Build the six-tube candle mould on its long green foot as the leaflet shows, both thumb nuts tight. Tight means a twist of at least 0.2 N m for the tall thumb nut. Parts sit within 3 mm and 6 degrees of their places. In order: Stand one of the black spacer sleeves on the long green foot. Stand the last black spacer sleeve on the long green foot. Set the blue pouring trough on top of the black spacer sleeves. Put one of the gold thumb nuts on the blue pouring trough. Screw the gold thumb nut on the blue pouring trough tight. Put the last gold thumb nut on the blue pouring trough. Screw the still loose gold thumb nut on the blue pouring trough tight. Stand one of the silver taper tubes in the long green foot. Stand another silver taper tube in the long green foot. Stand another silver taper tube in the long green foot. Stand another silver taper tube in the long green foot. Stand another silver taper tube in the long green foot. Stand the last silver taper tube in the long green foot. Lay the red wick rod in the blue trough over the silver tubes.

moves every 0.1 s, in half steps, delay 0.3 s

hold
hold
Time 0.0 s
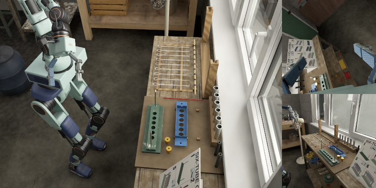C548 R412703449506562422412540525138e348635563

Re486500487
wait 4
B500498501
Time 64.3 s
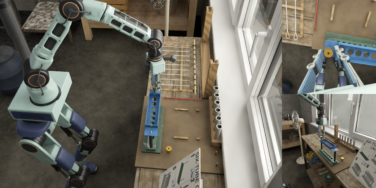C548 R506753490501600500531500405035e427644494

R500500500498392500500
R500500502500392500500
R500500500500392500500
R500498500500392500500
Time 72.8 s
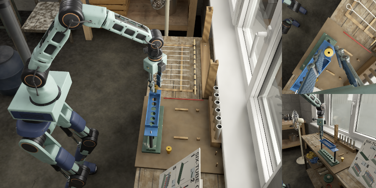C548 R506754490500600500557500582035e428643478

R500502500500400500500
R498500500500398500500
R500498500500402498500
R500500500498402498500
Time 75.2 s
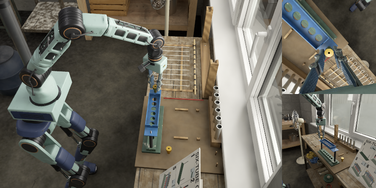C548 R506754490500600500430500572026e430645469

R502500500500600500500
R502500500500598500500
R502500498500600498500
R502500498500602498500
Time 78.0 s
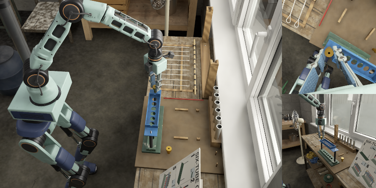C548 R506754490500600500561500421026e427643492

hold
hold
hold
R500500500500498500518
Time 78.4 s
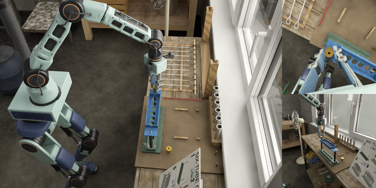C548 R506754490500600500560500420026e427643492

hold
hold
hold
hold
hold
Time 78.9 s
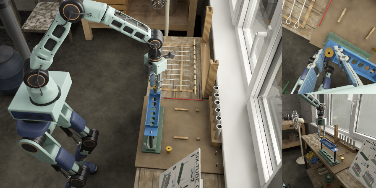C548 R506754490500600500561500421043e427643492

R500478500
R500454496500498500500
R502432482500488500500
R507422466500474500505
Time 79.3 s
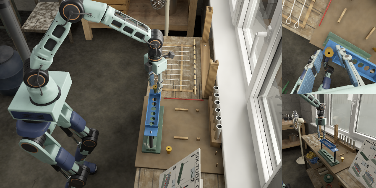C548 R506751490500600500561500421044e426643492

R513424446500456500500
R517432430500444500500
R517446422500438500497
R517460422500438500500
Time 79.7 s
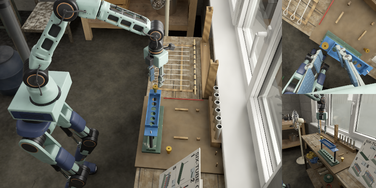C548 R507736483501600500575499434049e423639487

R517478422500438500500
R517494422498436500500
R519512422498436500500
R519528422500438500500
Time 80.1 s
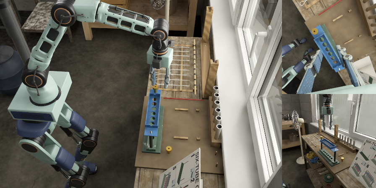C548 R511727466500600500597500476046e425640478

R517554424500442500500
R515572432498446498500
R513582440498450498500
R511586446500456500500
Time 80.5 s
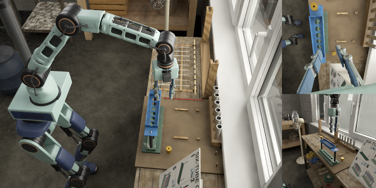C548 R515733449500600500597500522046e431646469

R511590450500460500500
R511592454500464498500
R509594456498466498500
R509592458498468498500
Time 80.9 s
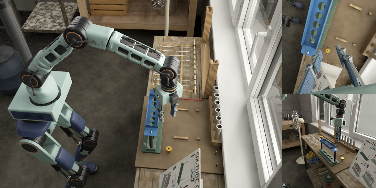C548 R517752436499600500584501555046e438654461

R507586464500472498500
R507576470500476498500
R506558478498482498500
R504542484498486498500
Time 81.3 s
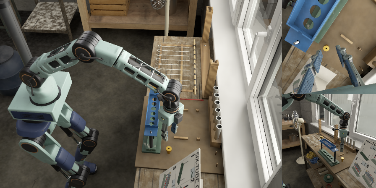C548 R519773427500600500568500573046e444665453

R502520490
hold
R500498502500500500500
hold
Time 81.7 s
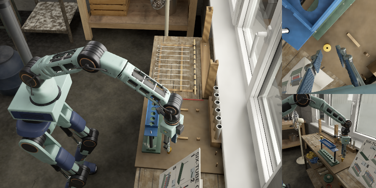C548 R520782423500600500560500580046e447671450

hold
R498506500500506500500
R494514498500510500500
R492526498500512500500
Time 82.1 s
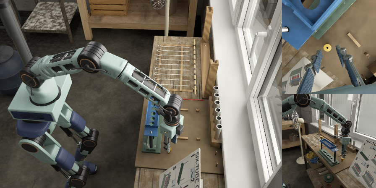C548 R520782423500600500560500580046e447671450

R492530498500514500500
R494530500500510502500
R498524500
R500514500500502500500
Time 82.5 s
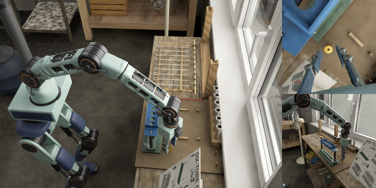C548 R519787423500600500567500575046e447672450

hold
hold
R500500500500500500467
hold
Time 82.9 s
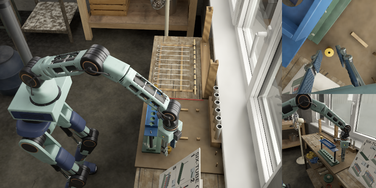C548 R518790423499600500568501573046e448674450

hold
hold
hold
hold
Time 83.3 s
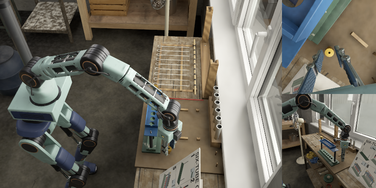C548 R518790423499600500568501573026e448674450

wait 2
R500478500
R500452500500498500500
R498424500500488500500
R492410502500472500500
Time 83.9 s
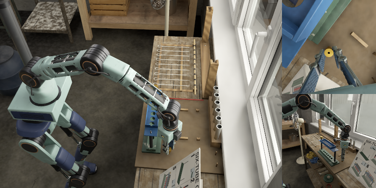C548 R518790423499600500568501573026e448673450

R486410502500448500500
R482418502500430500500
R482428504500420502500
R480436504500418502500
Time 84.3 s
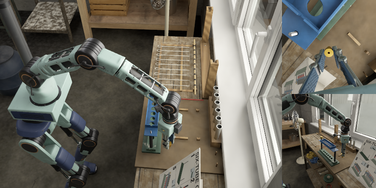C548 R517773423500600499556500583026e442663451

R480444504500418502500
R480450504502418500500e466474481
R480456504500418500500e468478481
R480462504500420500500
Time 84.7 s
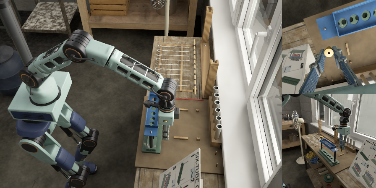C548 R513758424500600499499501600026e434655449

R480468506500418502500
R480472504500418502500
R480476502500420500500
R480478504500420500500
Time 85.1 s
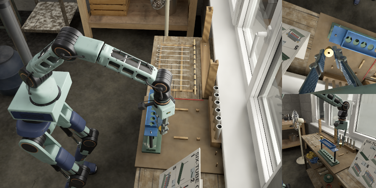C548 R509748425500600500441500581026e427650445

R480486506500418500500
R480492504500418500500
R480498504500418500500
R480504502500420502500
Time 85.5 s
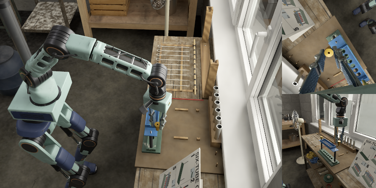C548 R504743426500600500405500531026e421647443

R482510502500424502500
R484516502500434500500
R488520502500450500500
R492520502500470500500
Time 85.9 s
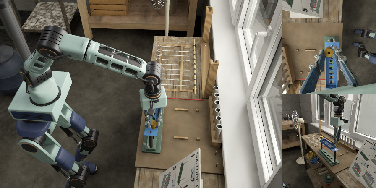C548 R500744427500600499404499471026e417646440

R496514502500486500500
hold
hold
R500500500500500500500
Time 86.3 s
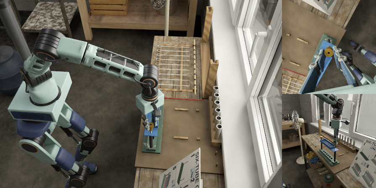C548 R498748427500600499419499442026e416646437

hold
R500504502
R502508504
R502510504
R500510502
R500510500
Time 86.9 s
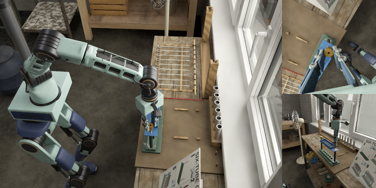C548 R498749428500600499419499441026e417647437

R500510500
R500512500
R500510500500500498500
R500508500
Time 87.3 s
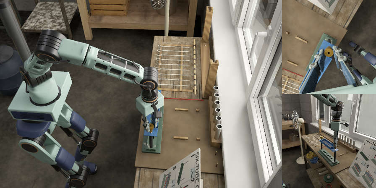C548 R498751428500600499419500441026e417647437

hold
R500502498
R500504500
hold
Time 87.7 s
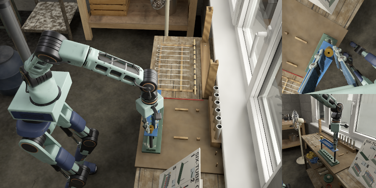C548 R498753428501600500419500441026e417647437

R500500500
hold
hold
hold
hold
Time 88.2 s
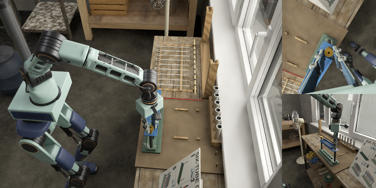C548 R498753428501600499419500441026e417647437

hold
R500500498500544500500
R500500498502588500500
R500500498502602500500
R500500498500602500500
R500500498500602502500
R500500498500602502500
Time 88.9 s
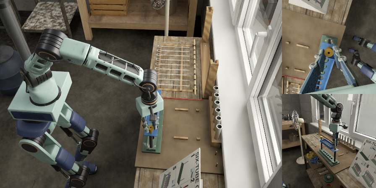C548 R498753428501600500402501479026e418646441

R500500498500602500500
R500500498500604500500
R500500498500602502500
R500500498500604502500
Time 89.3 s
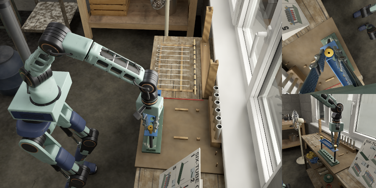C548 R498753428501600500416500554026e420644446

R498500500500604500500
R498500500500602500500
R498500500502602500500
R500500500502602500500
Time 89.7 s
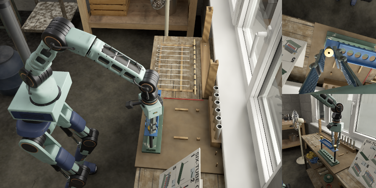C548 R498753428500600500479500598026e422643452

R500500500502604500500
R500500500502604502500
R500500500502604500500
R500500500500602500500
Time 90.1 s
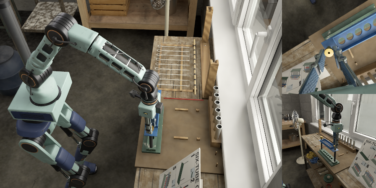C548 R498753428501600500554500584026e424643457

R500500500500602500500
R500500500500602500500
R500500500500604500500
R500500500500604500500e508502516
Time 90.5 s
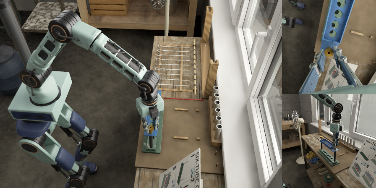C548 R498753428500600500598500522026e427644462

R500500500502604500500
R500500500502604500500
R502500500500602500500
R502500500500602500500
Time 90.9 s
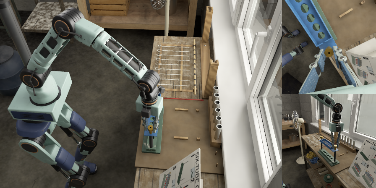C548 R498753428500600499584499446026e428644467

R502500500500604500500
R502500498502598500514
R502500498502562500509
hold
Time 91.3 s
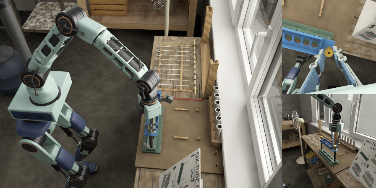C548 R498753428501600500522500402026e431645472

hold
R500502502498492500500
R500502500498454500500
R500500500500414500500
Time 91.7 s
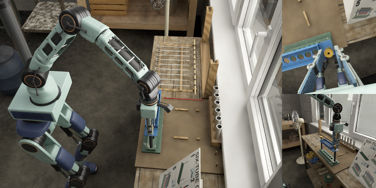C548 R498753428501600500485500401035e432646474

R500498498500396500500
R500498500498392500500
R500500502498392500500
R500500500500392500500
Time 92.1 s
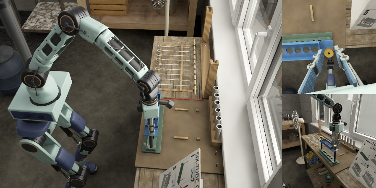C548 R498754428500600500529500404035e430645470

R500500498500392500500
R500500500500394500500
R500500502500392500500
R500500500498392500500
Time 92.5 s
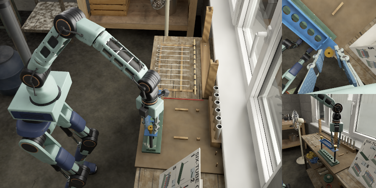C548 R498754428500600500590500456035e428644465

R500500500498392500500
R500500500500394500500
R500500500500394500500
R500500500500392500500
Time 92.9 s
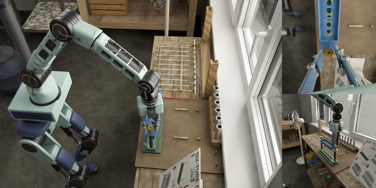C548 R498754428500600499593500536035e426643460

R500500500500392500500
R500500500500392500500
R500500500500394500500
R500500500498394500500
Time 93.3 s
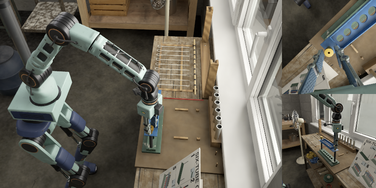C548 R498753428500600500537500593035e424643455

R500500500498392500500
R500500500500392500500e487506468
R500500500500392500500
R500500498500394500500
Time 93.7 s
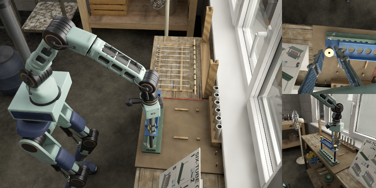C548 R498754428500600499458501591035e422644450

R500500500500392500500
R500502500500392500500
R500500500498394500500
R500500500498390500500
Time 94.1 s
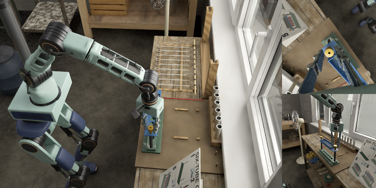C548 R498753428500600500405500530035e420646443

R500500502500392500500
R500500500500400500500
R500500500500438500500
hold
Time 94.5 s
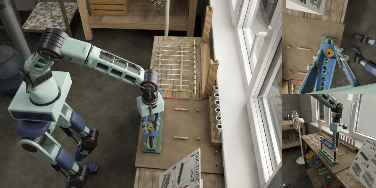C548 R498754428500600499413500450035e418648437

hold
hold
R500500500500500500478
hold
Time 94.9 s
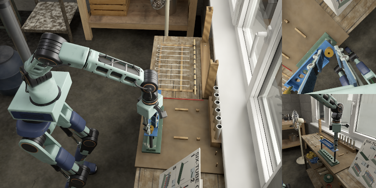C548 R498754428500600500438500422035e417649435

hold
hold
hold
hold
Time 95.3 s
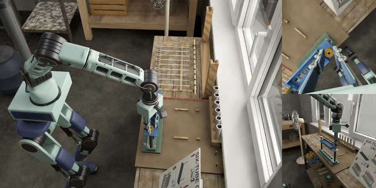C548 R498754428500600500438500422026e417649435

R500500500500524500500
R500500500500568500500
R500500500500598500500
R500500500502608500500
R500500500500608500500
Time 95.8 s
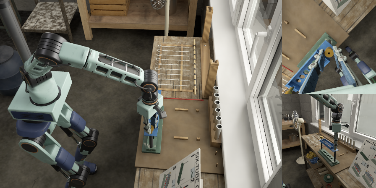C548 R498754428500600500427500431026e418648437

R500500500500608500500
R500500500500608500500
R502500500500608500500e506494520
R502500500500608500500
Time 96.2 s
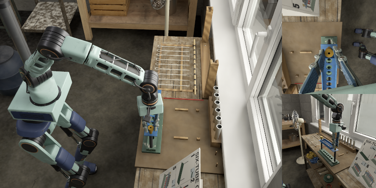C548 R498754428500600500401500516026e420646443

R502500500500608500500
R502500500500608500500
R502500500500608500500
R502500498502610500500
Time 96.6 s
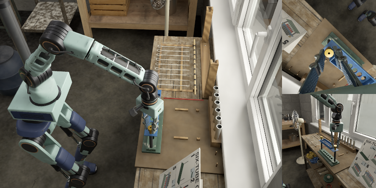C548 R498754428500600500436500577026e421644448

R502500498502608500500
R502500498500606500500
R502500498500608500500
R502500498500610500500
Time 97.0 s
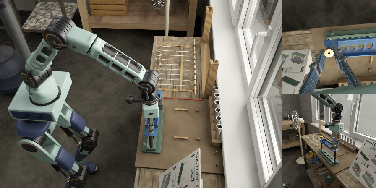C548 R498754428500600500514500599026e424644454

R502500498500608500500
R502500498500606500500
R502500496500606500500
R502500496500608500500
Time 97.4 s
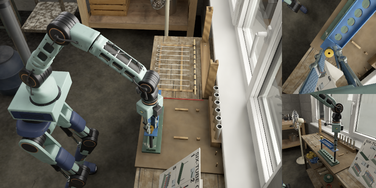C548 R498754428500600500582500557026e426643459

R502500496500610500500
R502500496500608500500
R502500496500610500500
R502500496500610502500
